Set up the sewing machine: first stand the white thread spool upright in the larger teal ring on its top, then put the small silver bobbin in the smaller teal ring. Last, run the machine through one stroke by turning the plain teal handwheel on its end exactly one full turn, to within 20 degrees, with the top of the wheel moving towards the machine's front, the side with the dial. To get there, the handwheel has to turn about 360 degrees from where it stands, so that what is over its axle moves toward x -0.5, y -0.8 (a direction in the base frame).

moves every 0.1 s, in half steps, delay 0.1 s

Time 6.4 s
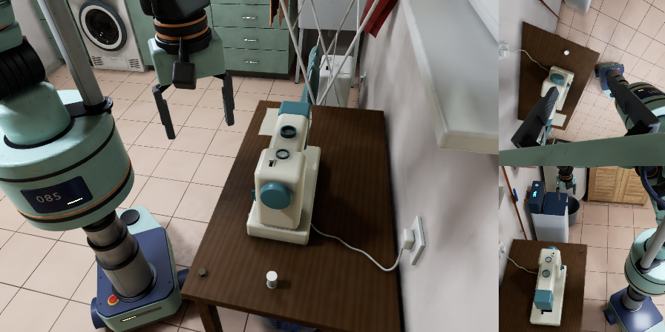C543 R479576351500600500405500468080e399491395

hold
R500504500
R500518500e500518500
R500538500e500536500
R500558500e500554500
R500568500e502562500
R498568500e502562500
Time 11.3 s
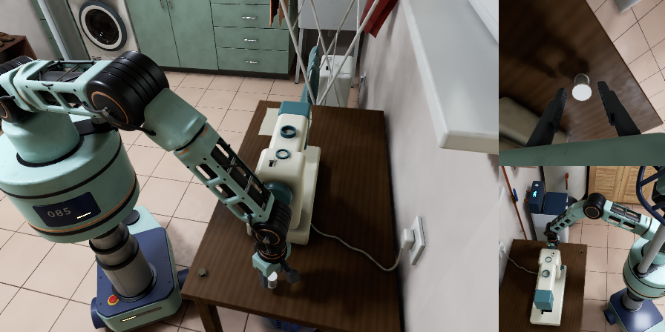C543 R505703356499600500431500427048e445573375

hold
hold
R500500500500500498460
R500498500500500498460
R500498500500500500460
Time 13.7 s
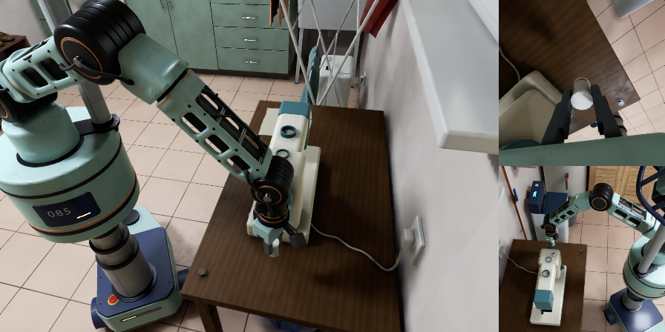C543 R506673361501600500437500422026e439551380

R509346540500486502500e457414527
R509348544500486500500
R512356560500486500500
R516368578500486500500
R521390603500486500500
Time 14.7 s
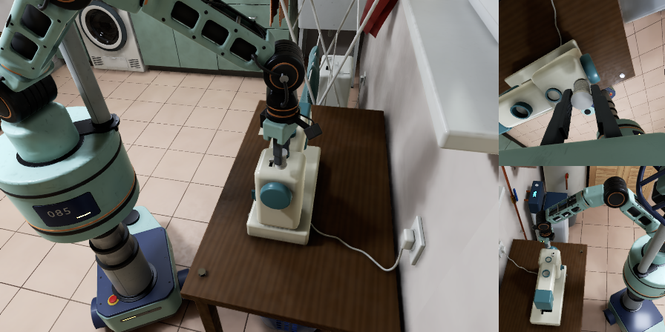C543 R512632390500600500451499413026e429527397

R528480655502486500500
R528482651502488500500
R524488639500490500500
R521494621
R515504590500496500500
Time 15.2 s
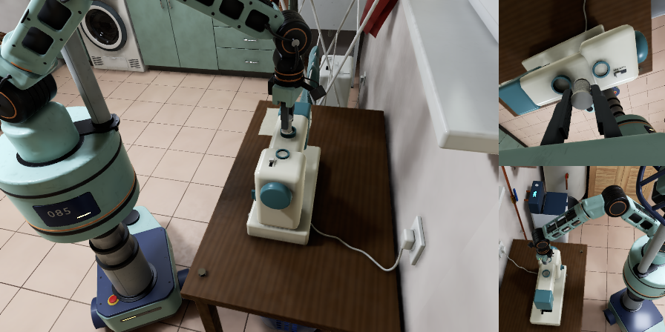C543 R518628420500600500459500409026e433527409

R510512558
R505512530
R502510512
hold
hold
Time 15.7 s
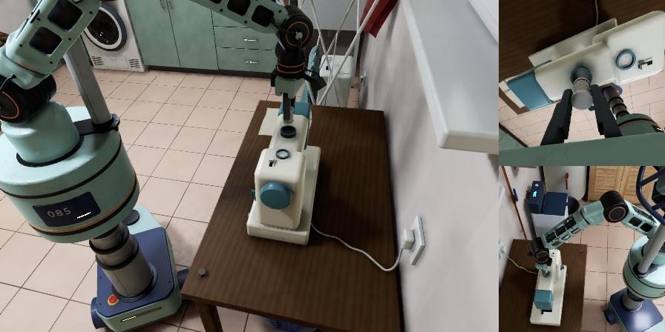C543 R520630430500600500460500408026e436529415

hold
hold
R500514500
R500526502
R500538502
R500538502
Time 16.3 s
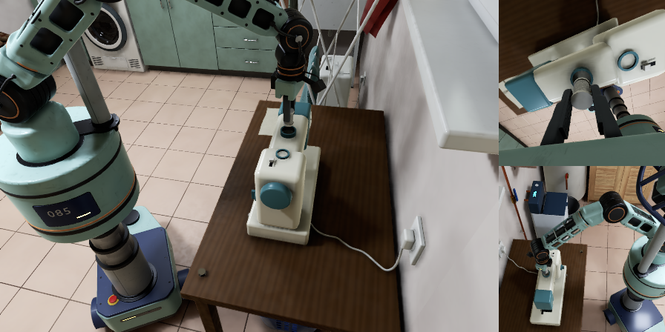C543 R520631430500600500460500408026e436530415

R500534500
R500528500
R500524500
R500520500
R500516500
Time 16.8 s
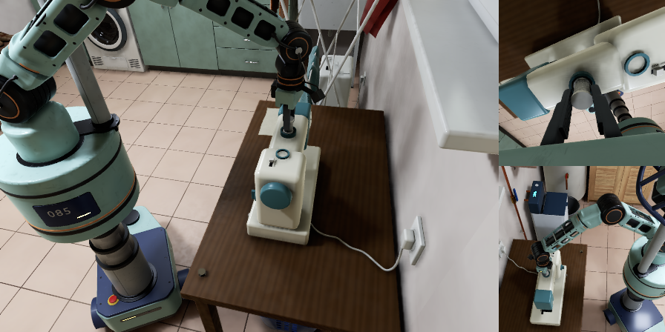C543 R520638430500600500460500408026e438533415

hold
hold
hold
R498500500500500500516
hold
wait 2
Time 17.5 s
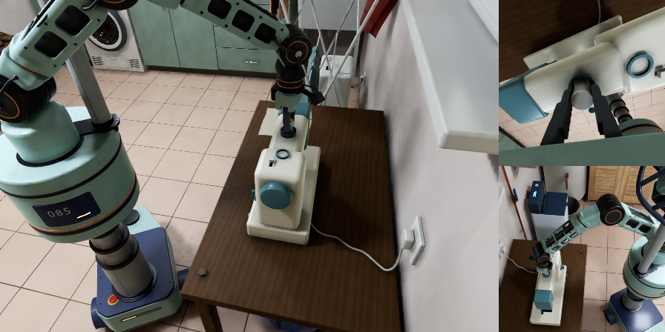C543 R520639430500600500460500408026e439533415

hold
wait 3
R500482500
R498462500
R486438496
R466428491
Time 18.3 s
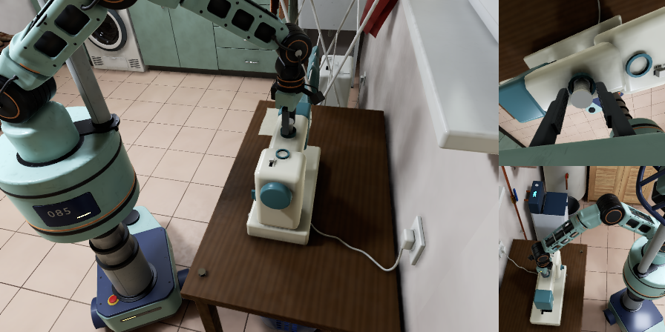C543 R520638430500600500460500408042e438533415

R431442482500502500500
R397468471500504500500
R375502462500508500500
R367530454500510500500
R372554444500512500500
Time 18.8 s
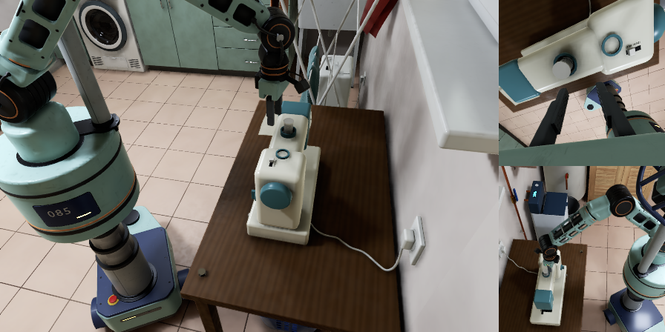C543 R508629426500600500459500409042e427521413

R384570433500514502490
R400582423500514502500
R416590414500514500500
R427598408500514500500
R435602404500514500500
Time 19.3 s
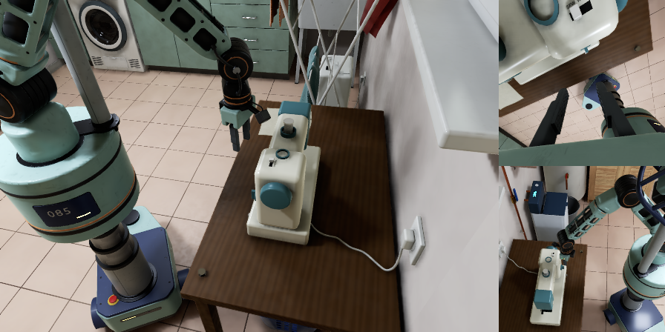C543 R487642414500600500451500413039e420515408

R439604404500516500500
R441604404500516500500
R443604404500516500500
R441604402500514500500
R443604402500514500500
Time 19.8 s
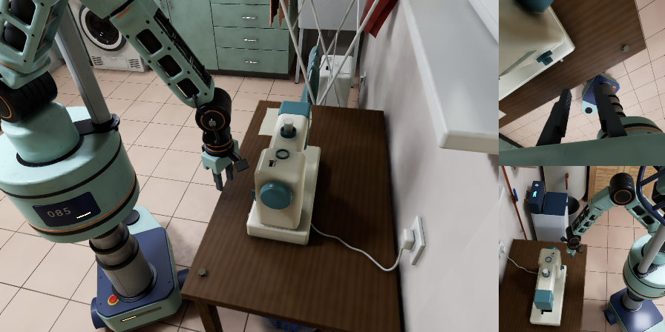C543 R476661396500600500443500418032e424521398

R443606402498514500500
R443606404498514500500
R443606404498514500500
R445606408500514500500
R449606411500512500500
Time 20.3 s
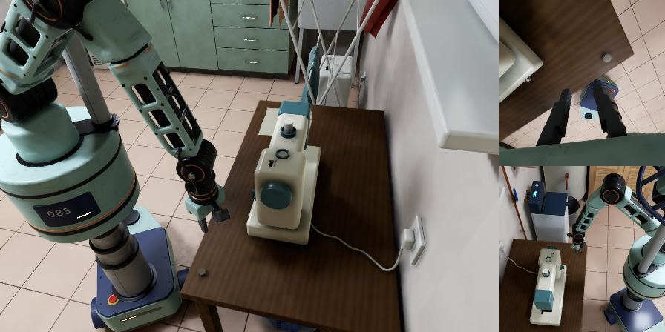C543 R466679380500600500437500423032e430533386

R458604429500510500500
R468596447
R479576469
R490556484
R496534494
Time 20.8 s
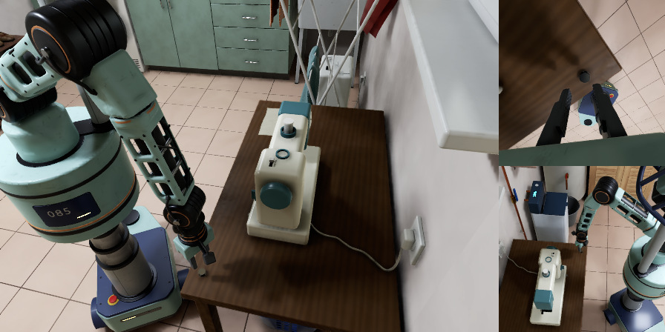C543 R458699365500600500431500427032e434548374

R498520498
hold
hold
hold
hold
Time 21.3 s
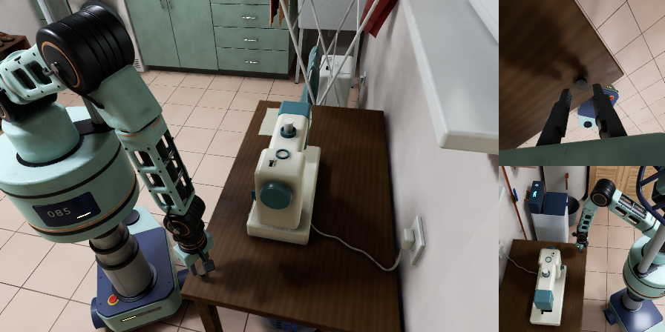C543 R457704364500600500431500427032e435552373

R500516502
R500532502
R500542502
R500542500
R500528500
hold
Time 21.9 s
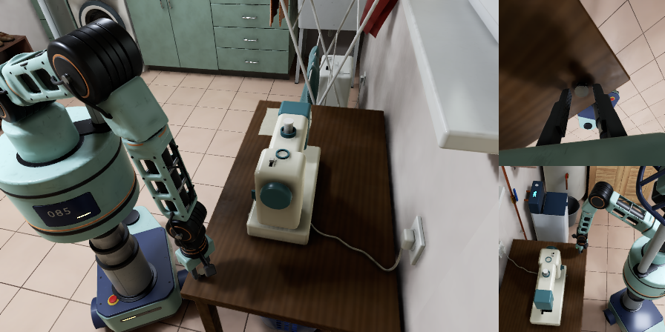C543 R457710364500600500431500427032e438557372

hold
R500502500500500500468
R500500500
hold
hold
hold
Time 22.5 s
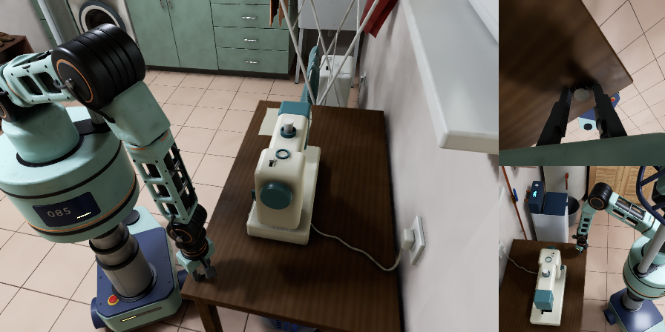C543 R457711364500600500431500427029e438559372

hold
hold
hold
R500480500
R500456502500502500500
R508422512500512500500
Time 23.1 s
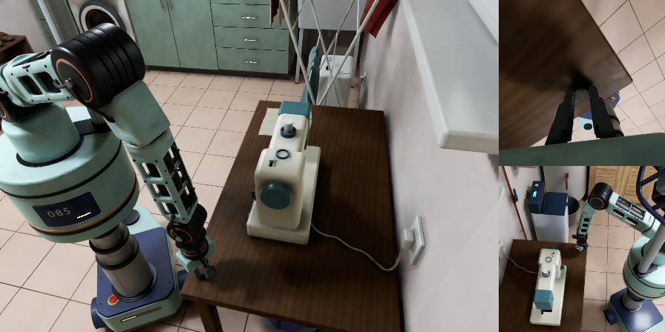C543 R457711364500600500431500427019e438558372

R517396524500526500500
R531380539500538500500
R537374551500546500500e472398565
R546376559500550500500
R546380563500554500500
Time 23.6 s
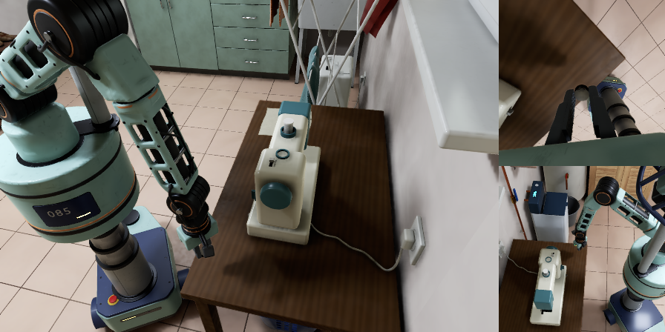C543 R462691370500600500419500441019e434543379

R548386563500554500500
R548388563500554500500
R548392561500554500500
R548392561500554500500
R548394561500554500500
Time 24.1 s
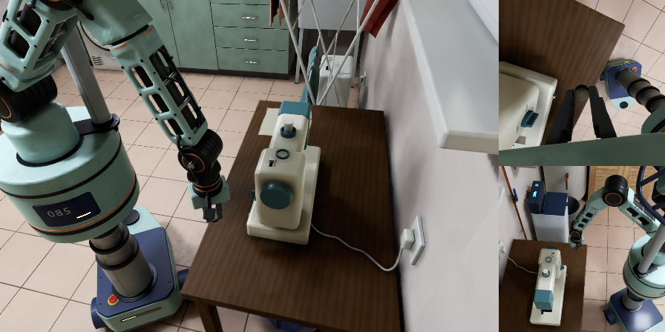C543 R470670381500600500404500472019e429528394

R548394561502554500500
R548394561502554500500
R550396561502554500500
R558398560500552500500
R568404560500552500500
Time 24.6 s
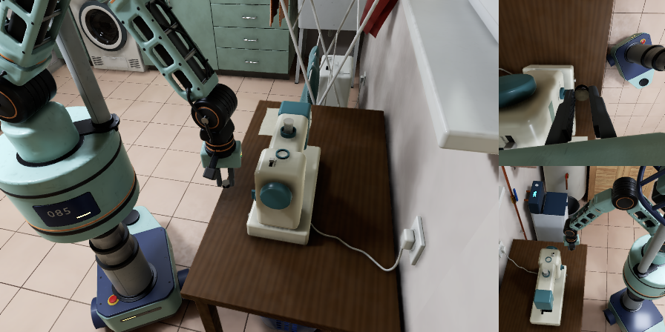C543 R478653391500600500400500504019e423518409

R584414562500552500500
R600428557500554500500
R616448553500554500500
R627468548500550500500
R623484541500542500500
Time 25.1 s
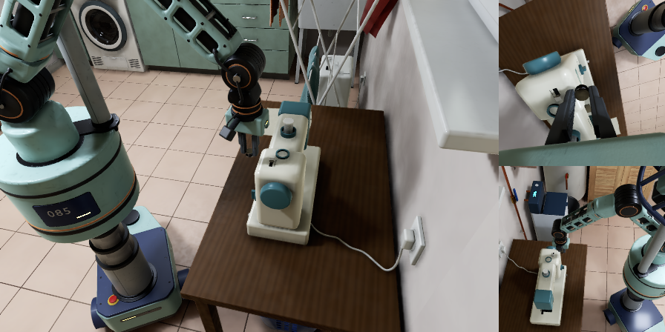C543 R496636402500600500408500540019e423517420

R609496533500532500500
R579508524
R550514515
R526514507
R512510504
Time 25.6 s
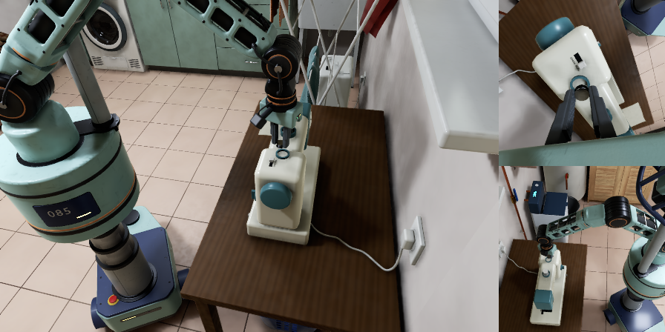C543 R513637408499600500417499555019e434527424

R504506502
hold
hold
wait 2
R500510500
R500520500
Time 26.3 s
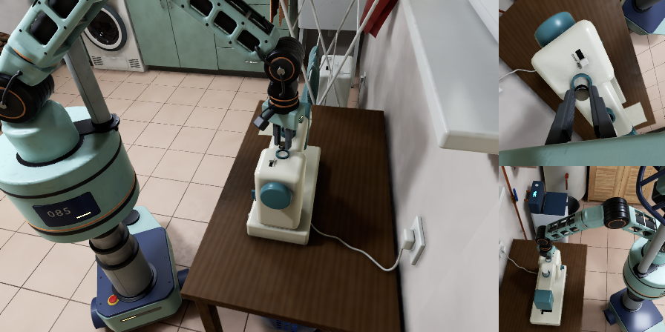C543 R514638408500600500417500555019e435528424

R500528500
R500528500
R500524500
R500520500
R500514502
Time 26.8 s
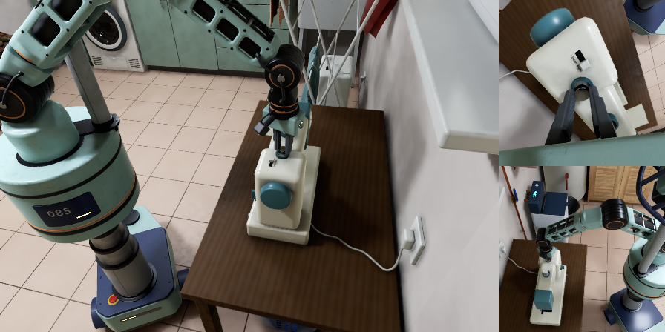C543 R514642408500600500417500555019e437530424

hold
hold
R498500500
hold
hold
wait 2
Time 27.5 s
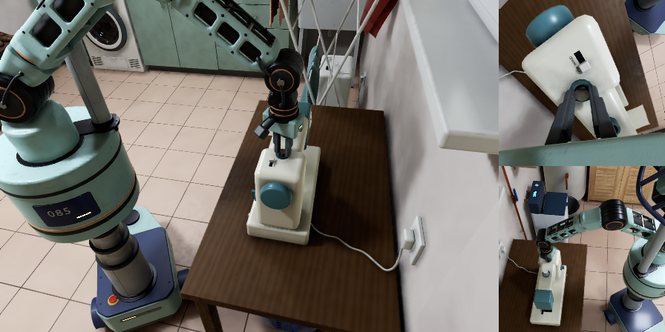C543 R514644408500600500417500555019e437531424

R500500500500500500510
R500500500500500500505
hold
hold
hold
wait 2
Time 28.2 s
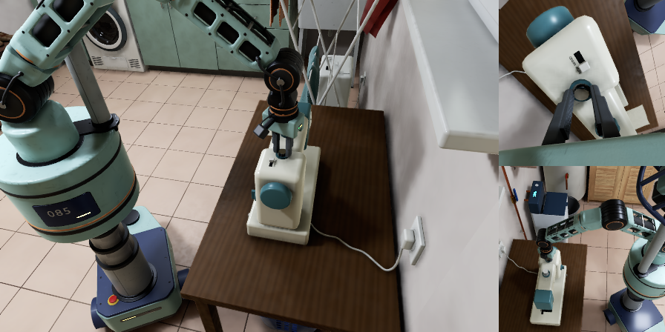C543 R514644408500600500417500555023e437531424

hold
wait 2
R498484500502502502500
R498468500504506504500
R494452496512514512500
R490446490521524517500
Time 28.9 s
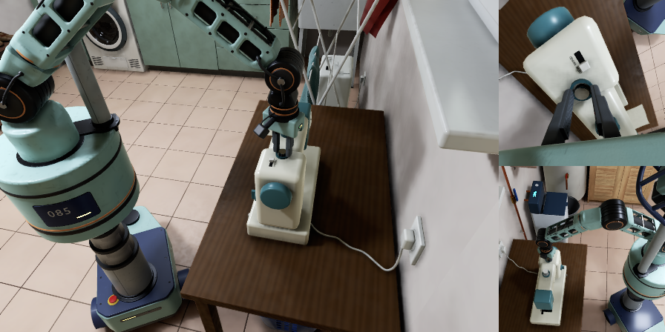C543 R514642408499600501417499556024e437531424

R485452480527530523500
R483460470531534527500
R481468467533534529500
R479474463533536529540
R481480463533536529540
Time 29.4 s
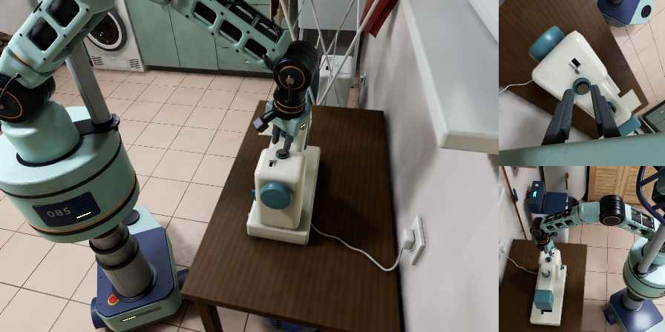C543 R512634405487598517429479568024e438532416

R481484463533536529540
R483484464533536529540
R483488462533536529540
R485488462533536529530
R485490462533536529500
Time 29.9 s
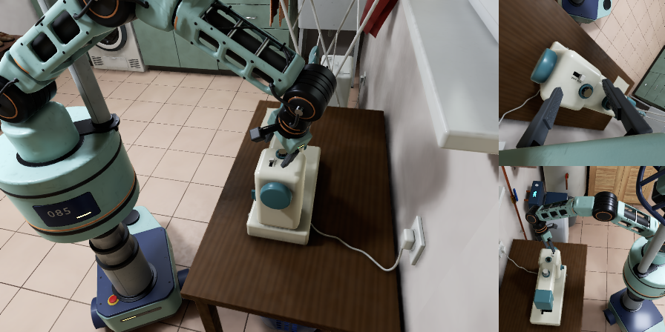C543 R509631398476588541453453574064e442540404

R487494464533536529500
R487496466533536529500
R489500466533534529500
R489504466533534529500
R491508466533534529500
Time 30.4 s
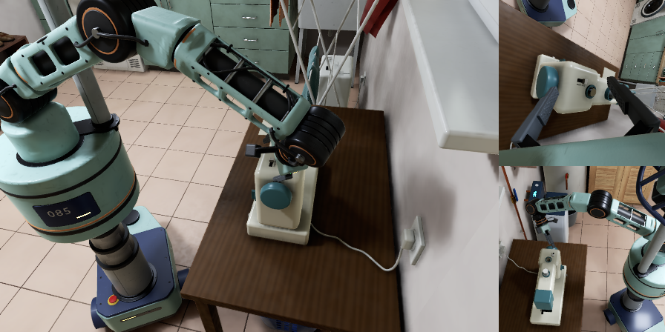C543 R506630392473574561478433571080e444551391

R491512468533536529500
R493516472533536529500
R495520474533536529500
R497524478531536529500
R497528480531536529500
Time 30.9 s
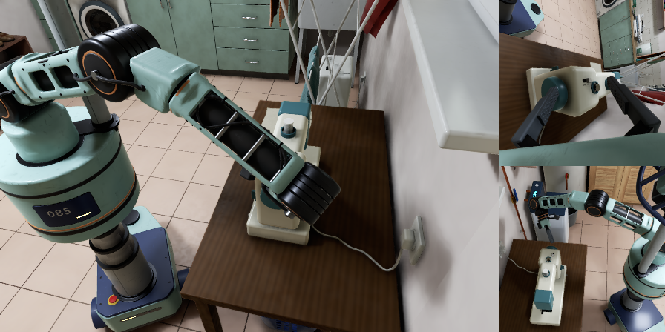C543 R505632386477555581507418557080e444562379

R499530482531536527500
R502532484533536529500
R504536486533536529500
R504538490533536529500
R504540490533536529500
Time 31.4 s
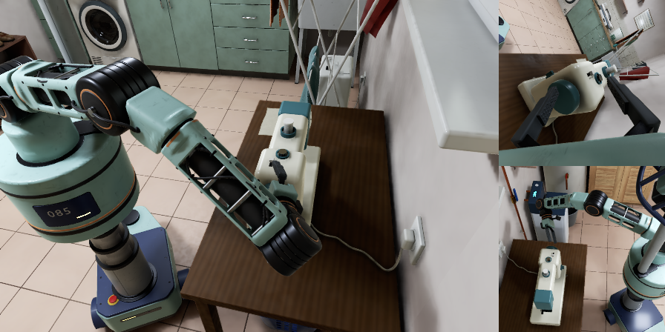C543 R505637382489534593533413536080e442573370

R506542490533536527500
R506542490531536527500
R508544490531536529500
R506548490531536529500
R508550490529534527500
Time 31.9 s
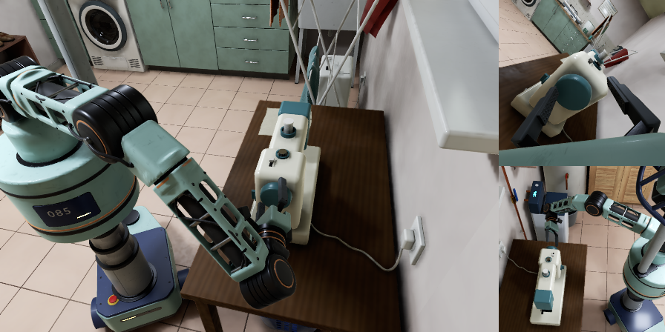C543 R506645380509511599556417505080e439582364

R506546494523524519500
R504538502
R502526506
hold
R500506502500502500500
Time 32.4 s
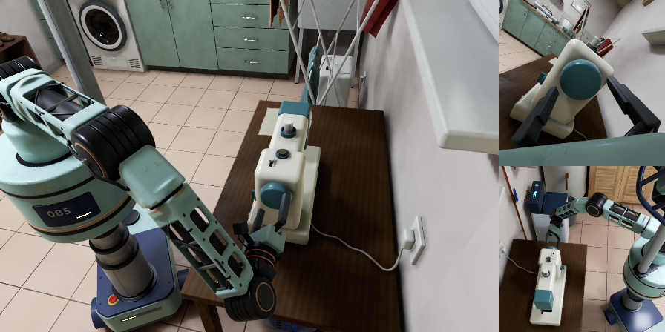C543 R507653379523500597565426485080e438589360

hold
hold
hold
R502498512500500502500
R505498524
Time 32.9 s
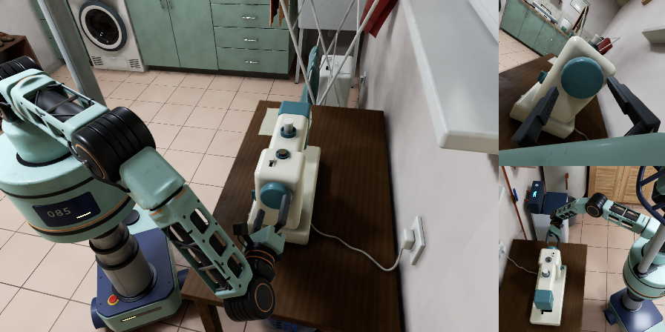C543 R507654380524500597565426484080e438589360

R507498534500500504500
R509500534
hold
hold
R500498506
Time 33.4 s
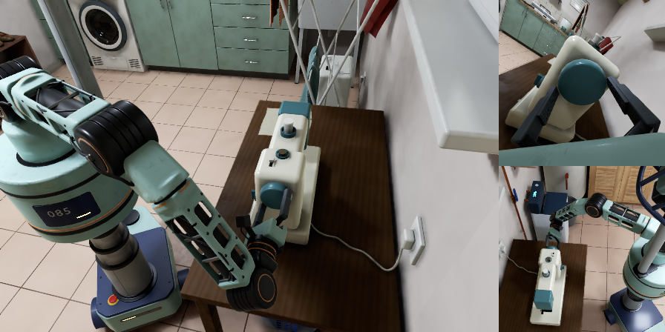C543 R509654384524500597566427484080e439587362

R500498502500500500460
R500498502500500500460
R500500502500500500460
R500500500500500500460
R498500500500500500490
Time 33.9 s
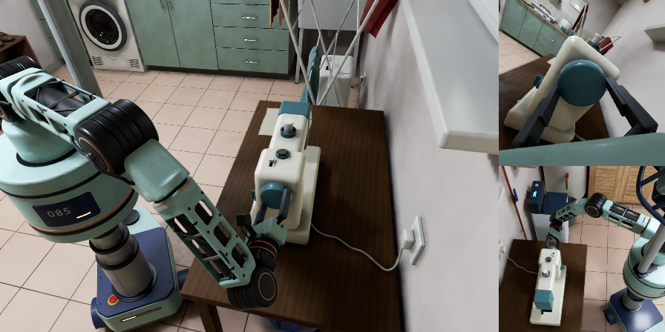C543 R509654385524500597566427484074e439587362

R498500500500500500490
R498500500500500500490
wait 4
R498500500495500480500
R500500500489500454500
R500500500480500417500
R498500500473500389500e494504490
R498500500466500367500
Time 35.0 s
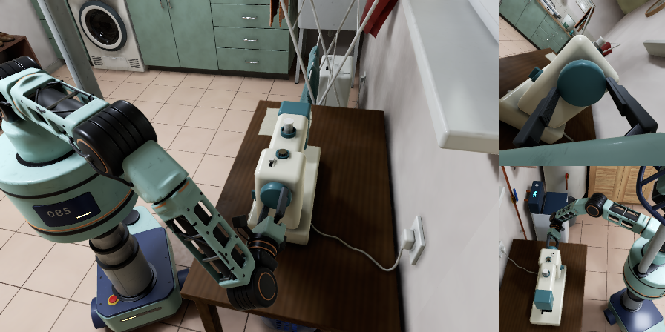C543 R509654385524500597547413489074e439587362

R498500500464500357500
R498500500462500353500
R498500500462500351500
R498500500462500351500
R498500500462500349500e488504484
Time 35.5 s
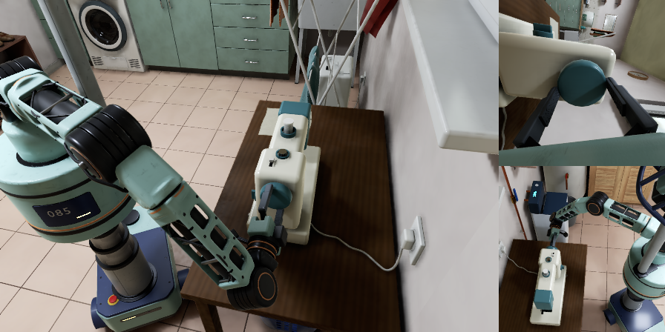C543 R509654385524500597460409510074e436588359

R498502500462500351500
R498502500462500351500
R500502500462500351500
R500502500462500349500
R500502500462500349500
